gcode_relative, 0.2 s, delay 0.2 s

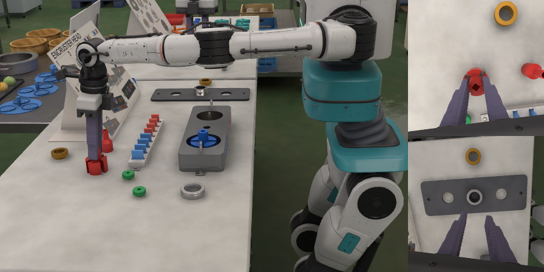R 461 -300 173, 0 0 -100, -98 22 0, 35. L 672 244 54, 11 0 -99, 1 -100 0, 26. Base. Camera 249 1441 633, 11 -91 -41, -99 -10 -4

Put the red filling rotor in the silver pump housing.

T2 G91 G1 X-21.3 Y-20.7 Z21.9 A0.0 B0.0 C3.4 S17.2
